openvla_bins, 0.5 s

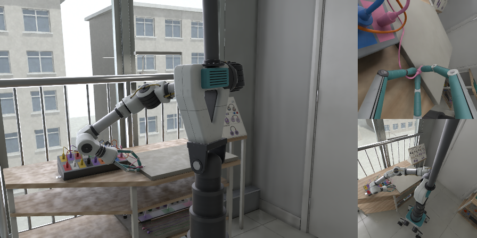R -205 242 1485, 71 45 54, 69 -31 -65, 9, tips 0 -8 199, 15 8 199, -7 5 199. Base. Camera 533, -1 -98 -18

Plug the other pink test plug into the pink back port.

128 128 128 128 128 128 0 128 130 127 125 127 127 130 126 127 128 128 128
